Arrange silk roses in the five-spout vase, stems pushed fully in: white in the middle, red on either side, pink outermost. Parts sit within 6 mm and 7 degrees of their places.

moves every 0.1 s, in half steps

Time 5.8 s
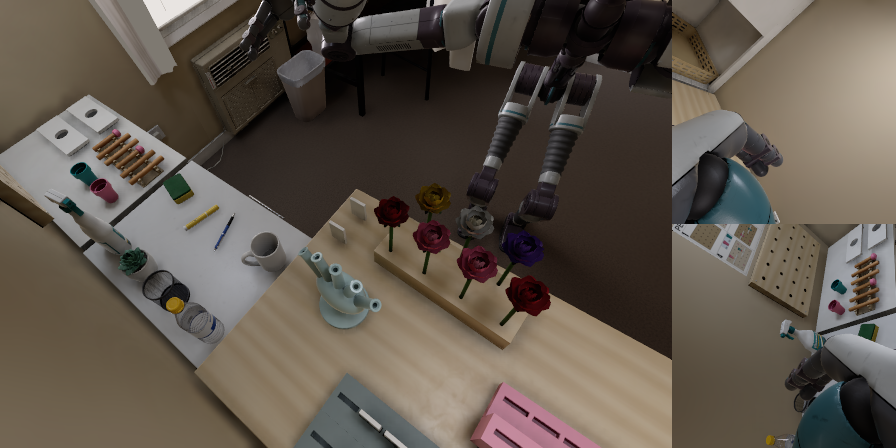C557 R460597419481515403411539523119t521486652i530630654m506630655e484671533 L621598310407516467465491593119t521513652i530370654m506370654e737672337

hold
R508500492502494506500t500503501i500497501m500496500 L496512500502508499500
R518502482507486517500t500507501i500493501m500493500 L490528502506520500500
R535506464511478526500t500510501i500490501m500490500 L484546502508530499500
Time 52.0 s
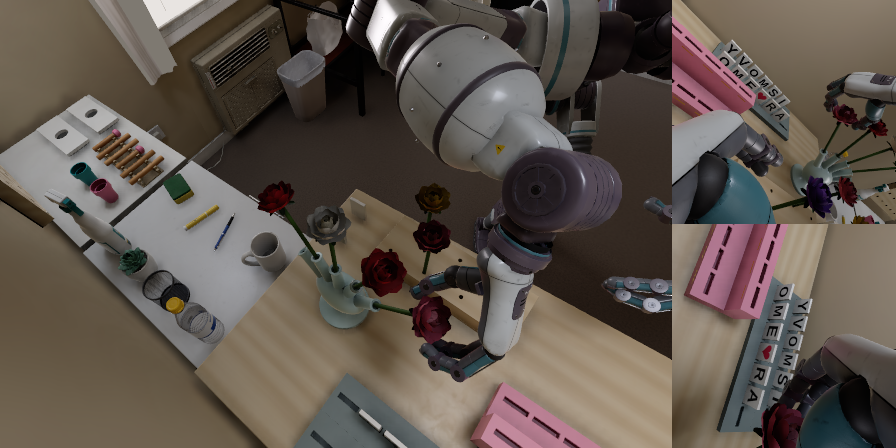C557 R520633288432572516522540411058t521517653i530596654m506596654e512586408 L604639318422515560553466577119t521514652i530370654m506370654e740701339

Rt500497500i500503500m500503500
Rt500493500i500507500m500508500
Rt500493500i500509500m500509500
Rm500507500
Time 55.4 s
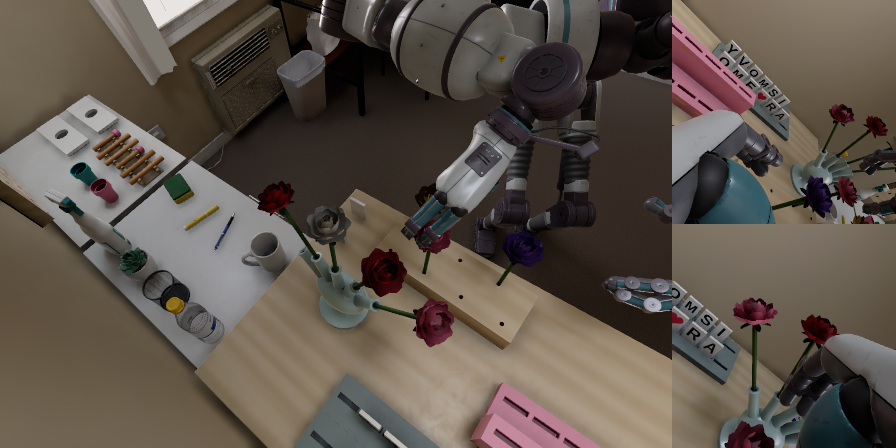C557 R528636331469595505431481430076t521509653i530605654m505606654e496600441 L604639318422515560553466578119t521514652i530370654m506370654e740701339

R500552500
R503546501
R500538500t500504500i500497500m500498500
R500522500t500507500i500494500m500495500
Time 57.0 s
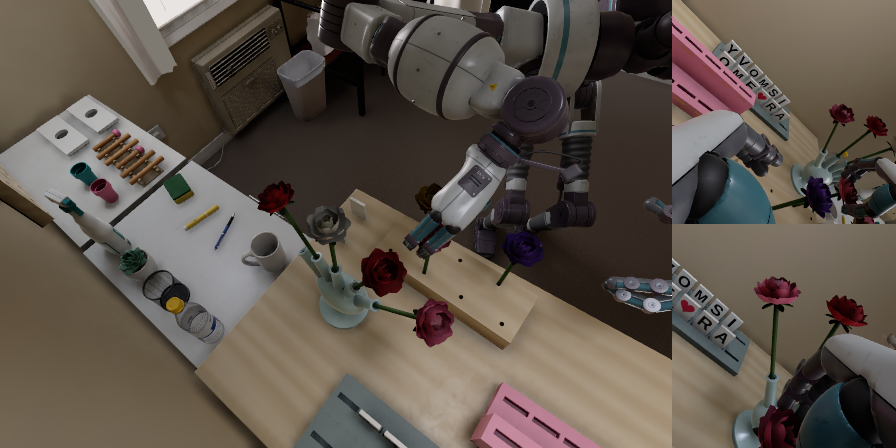C557 R528647331469595505431481430056t521518653i530597655m505593655e495604440 L604639318422515560553466577119t521514652i530370654m506370654e740701339

R500496500i500494499m500496499
R500474500t500509499i500492499m500495499
R500448500
R503428501
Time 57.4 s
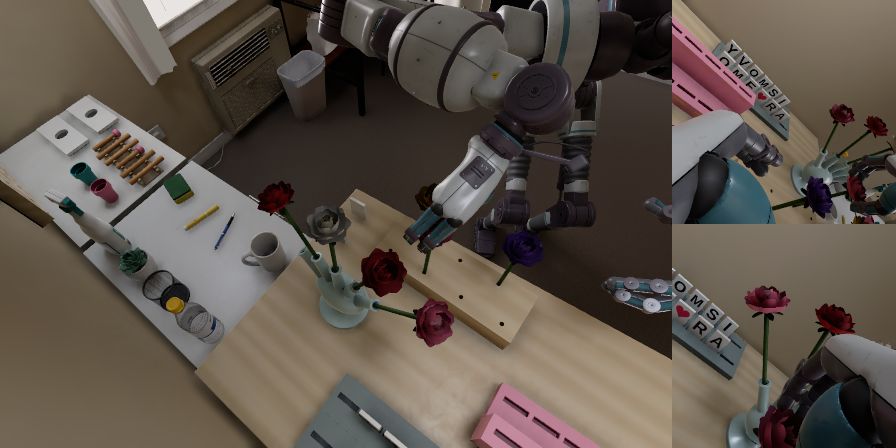C557 R528640331469595505431481430055t521518653i530596654m505592654e495602441 L604639318422515560553466577119t521514652i530370654m506370654e740701339

R502424499
R502428499e508478499
R500440500e506484500
R498464501e504488500
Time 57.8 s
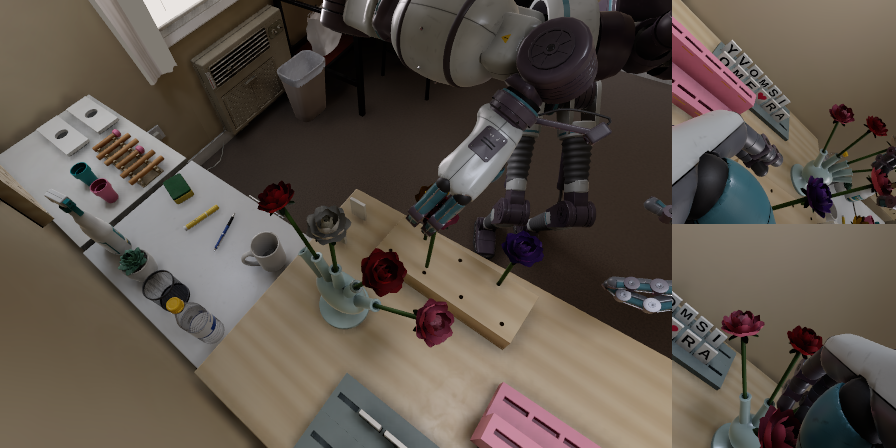C557 R528626331469595505431481430055t521518653i530596654m505592654e497597441 L604639318422515560553466577119t521514652i530370654m506370654e740701339

R500486500500500500500
hold
hold
hold
hold
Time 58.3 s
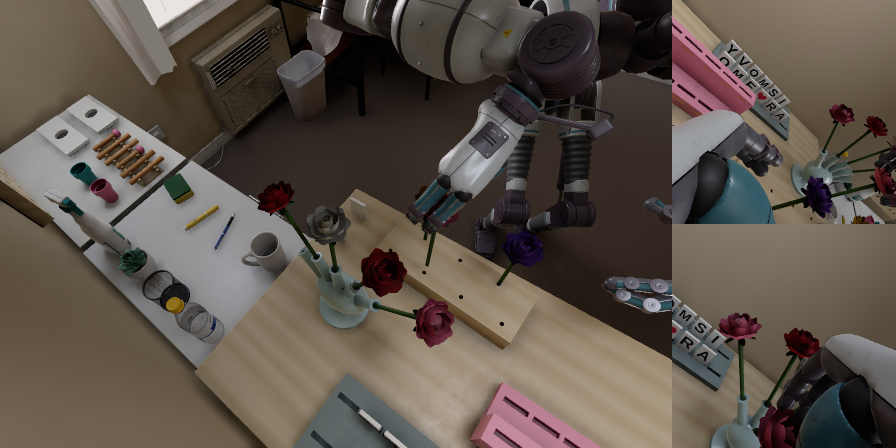C557 R528625331469595505431481430055t521518653i530596654m505592654e498596441 L604639318422515560553466577119t521514652i530370654m506370654e740701339

R496472506
R491442515499500498500
R475414528497498497500
R453406539496498495500
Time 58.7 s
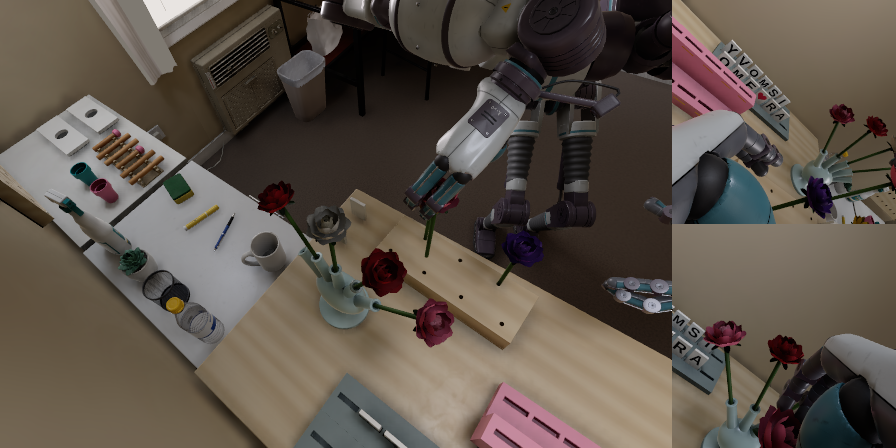C557 R526615334470595504431481430055t521518653i530596654m505592654e498595444 L604639318422514560553466577119t521514652i530370654m506370654e740701339

R426418551495498493500
R403438554492498492500
R388466553491500489500
R381484552491500489500
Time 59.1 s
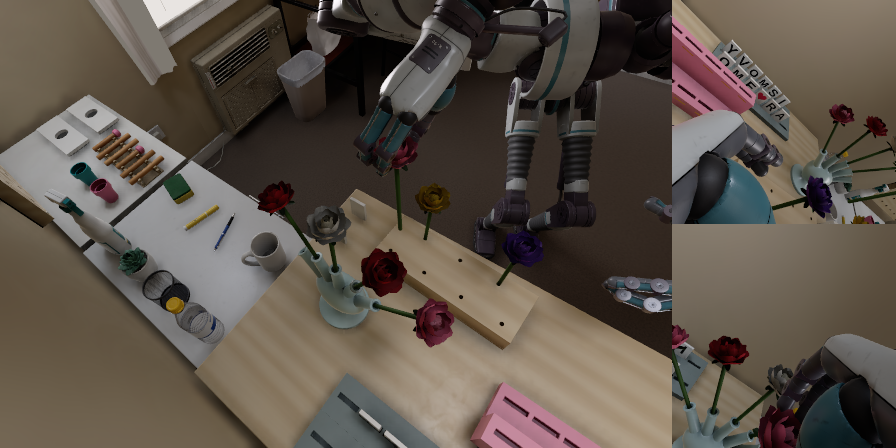C557 R508601344476597499431482430055t521518653i530596654m505592654e493607454 L604639318422515560553466578119t521514652i530370654m506370654e740701339

R377500549490502487500
R378510545488502488500
R376518541488504486500
R375524537487504484500
